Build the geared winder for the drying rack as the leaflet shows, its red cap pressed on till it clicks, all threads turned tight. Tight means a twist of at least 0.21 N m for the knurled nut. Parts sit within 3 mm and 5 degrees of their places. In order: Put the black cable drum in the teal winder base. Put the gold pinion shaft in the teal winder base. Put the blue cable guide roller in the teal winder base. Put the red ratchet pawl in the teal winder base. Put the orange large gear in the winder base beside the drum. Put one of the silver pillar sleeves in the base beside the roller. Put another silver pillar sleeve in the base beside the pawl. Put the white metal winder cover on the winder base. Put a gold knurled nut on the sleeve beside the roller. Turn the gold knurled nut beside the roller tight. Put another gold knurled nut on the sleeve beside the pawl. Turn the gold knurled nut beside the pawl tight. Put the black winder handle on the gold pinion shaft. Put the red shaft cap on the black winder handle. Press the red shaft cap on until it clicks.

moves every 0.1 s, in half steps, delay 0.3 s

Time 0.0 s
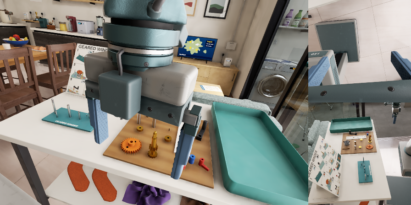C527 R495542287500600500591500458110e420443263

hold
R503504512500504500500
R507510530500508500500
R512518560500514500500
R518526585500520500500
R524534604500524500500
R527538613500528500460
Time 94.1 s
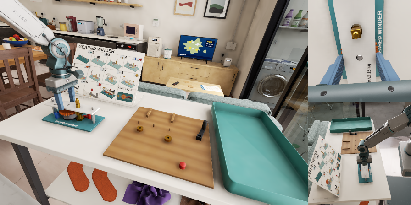C527 R413586388500600500477500403056e383469328

hold
hold
R500500500
hold
hold
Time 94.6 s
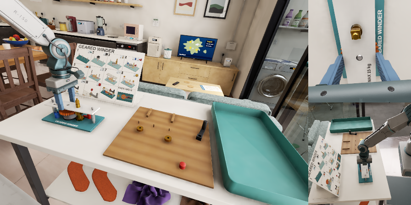C527 R413586388499600501477501403056e384468329

hold
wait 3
R500500500502500501500
R500502500
hold
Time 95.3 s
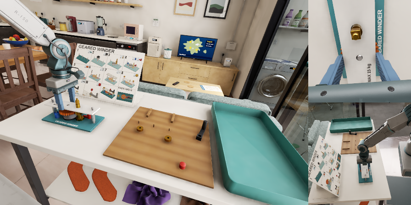C527 R413586388499600501477500403056e384468329

R500504500500498500500
hold
hold
R501502498
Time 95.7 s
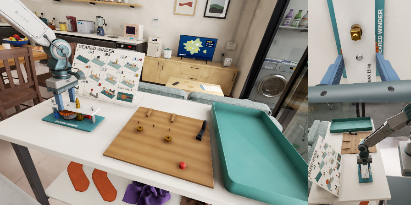C527 R412586388498600501477501403056e385468329

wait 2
R503502500
R503504500
hold
R503502500
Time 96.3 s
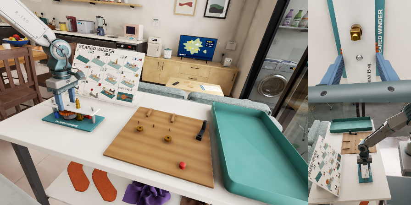C527 R412586388498600502477501403056e385468329

R502502501
R502502501498500499500
hold
R500502503
R499502502501500498500
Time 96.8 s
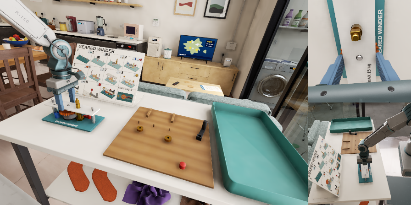C527 R413586388498600501477501403056e385468329

hold
R500502500
R500504500500502500500
R500502500
R501502498
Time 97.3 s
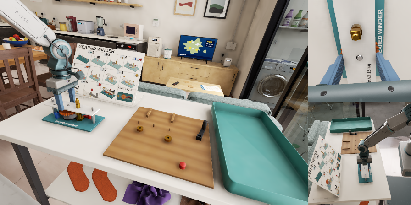C527 R412586388498600501477501403056e385468329

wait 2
R503504500
hold
R503502500500500500500
hold
R502502501
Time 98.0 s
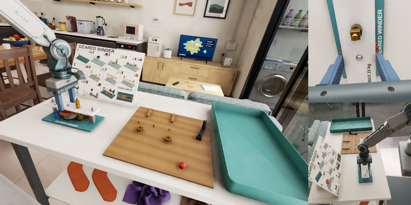C527 R413586388498600501476501403056e385468329

R500502500
hold
hold
hold
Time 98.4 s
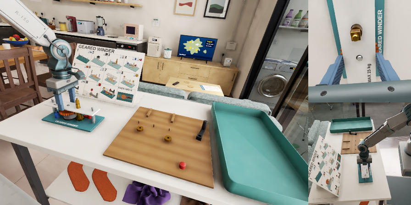C527 R413586388498600501477501403056e385468329

hold
R500504500498498499500
hold
R503504500
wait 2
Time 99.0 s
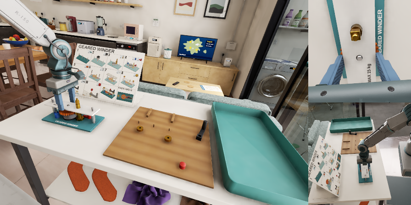C527 R413586388498600501477500403056e385468329

hold
R500500500500500500500
hold
hold
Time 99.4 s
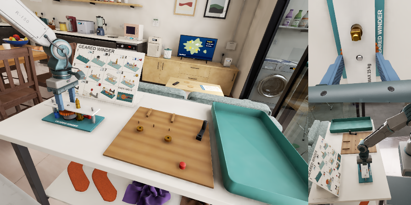C527 R413586388498600501477500403056e385468329

hold
R500500500500500500510
R500500500500500500506
hold
hold
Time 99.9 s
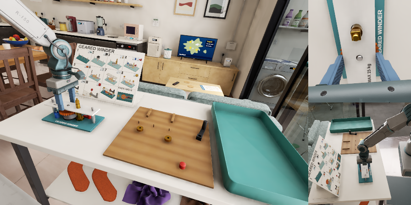C527 R413586388498600501477500403056e385468329

R503494500
R504480498498498499500
R515466497500492497500
R542462492501480498500
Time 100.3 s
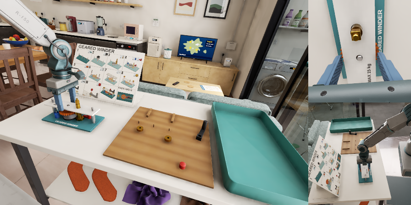C527 R413586388498600501477500403062e385468329

R575468487500468500500
R605478482500456500500
R620490478500448500479
R627500476501446498500
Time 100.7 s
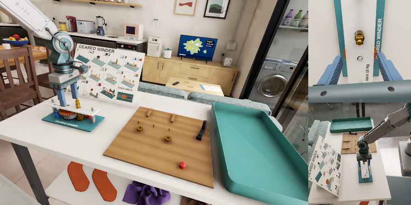C527 R418580387499600501486501401062e387465326

R629508476501446498500e577500521
R628512477500444500500
R627514479498444499500
R627518476500446497500
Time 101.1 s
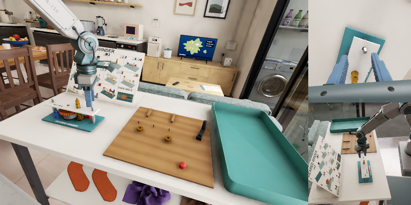C527 R443578382499600501522501403041e403461328

R621522477501448498500
R609524480501452498500
R593524483500458500500
R575524487500466500500
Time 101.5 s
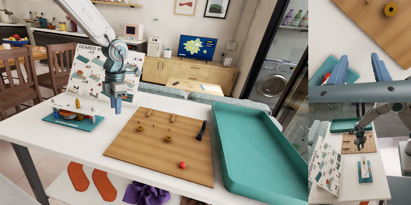C527 R469582378500600500558500418041e420463333

R559524489501474498500
R540524493500482497500
R524518495500490497500
R510510497500496500500
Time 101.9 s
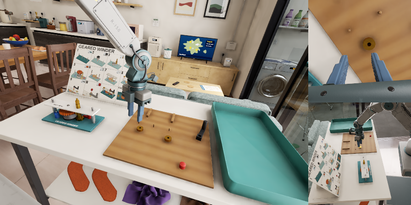C527 R487587375499600500578501438041e435467335

hold
R500500500
hold
R500504500
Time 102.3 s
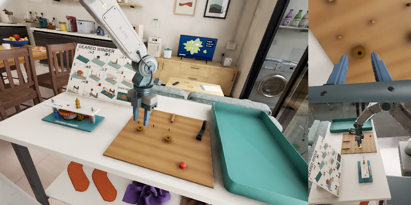C527 R492590374500600500582500443041e441470337

R498516499
R498530499
R500536500e505520519
R501534498
R500526500
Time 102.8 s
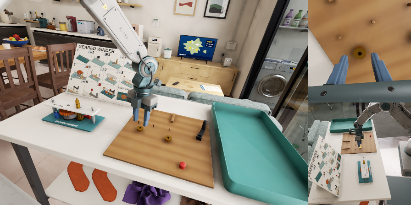C527 R492591374500600500582500443041e441471337

R500520500
hold
hold
R498500499498500499475
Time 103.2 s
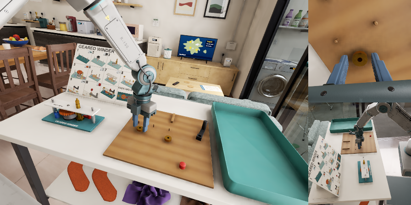C527 R492598374500600500582500443041e443474340

hold
R500500500
hold
hold
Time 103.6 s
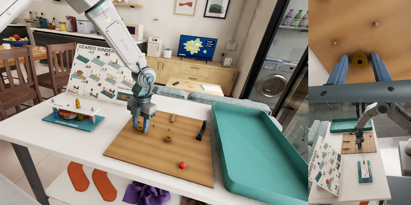C527 R492599374500600500582500443034e443475341

hold
R494486505500490500500
R485474513500478500500
R463466529502454501500
R446466544500430500500
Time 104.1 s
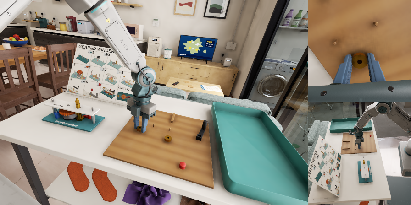C527 R492599374500600499582499443027e443475341

R431468553500412500500
R422470556500402500500
R418472551500398500500
R416474547500398500500
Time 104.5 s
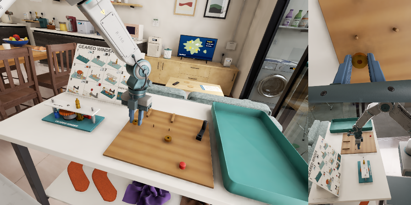C527 R485594379500600500596500470027e439471338

R416478541502398501500e479488491
R416480537502398501500e480490493
R414480530500398500500
R412480526500398500500
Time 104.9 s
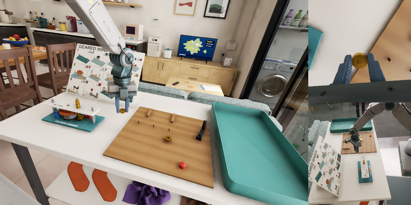C527 R468588390500600500591500540027e435468336

R411482520500398500500
R412484516500398500500
R411484510499398502500
R411484505499398502500
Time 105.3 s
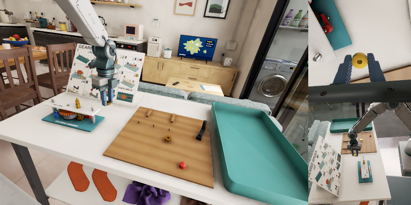C527 R450584396500600500541500591027e431465334

R410486499500398500500
R408486495500398500500
R407488490500398500500e485492493
R408490485499400502500e484494495
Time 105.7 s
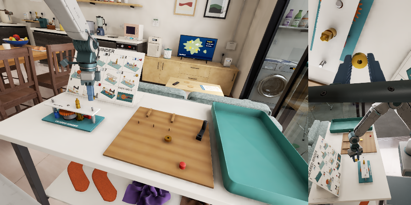C527 R432580399500600500469500595027e430463332

R412494483499408502500
R421496482500416500500
R435500480502428501500
R446502481500442503500
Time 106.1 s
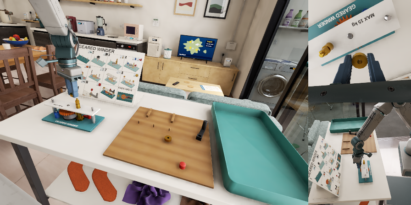C527 R413578397500600500413500550027e427462330

R463508486499460502500
R474512491500474500500
R486508495500486500500
hold
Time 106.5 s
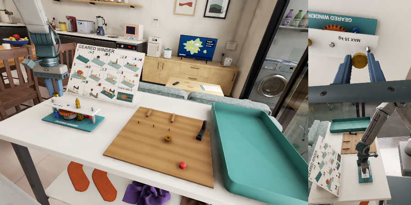C527 R398577393499600500400499499027e425462330

hold
hold
hold
R500500500
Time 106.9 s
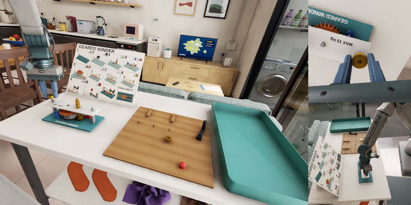C527 R395579391499600500401499486027e425462331

R500502500
hold
R500504500
R500506500
R500508500
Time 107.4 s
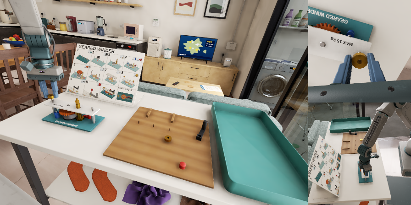C527 R395579391499600500401499487027e425462331

R500510500
R500510500
R500512500
R500510500
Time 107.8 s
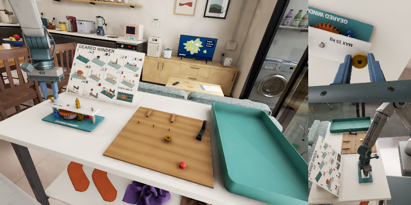C527 R395581391499600500401499487027e425463332

R500510500
R500500500
hold
hold
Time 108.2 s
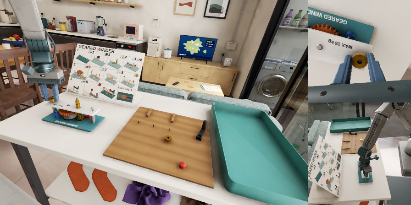C527 R395583391499600500401499487027e425464333

hold
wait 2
R500500500500508500500
R500500500500546500500
R500500500500588500500
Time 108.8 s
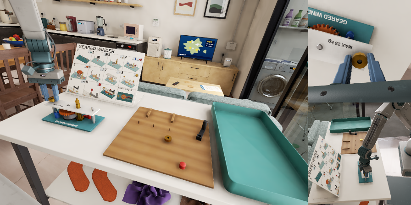C527 R395583391499600500401499487027e425464333

R500500500500612500500
R500500500500618500500
R500500500500618500500
R500500500500618500500e456496492
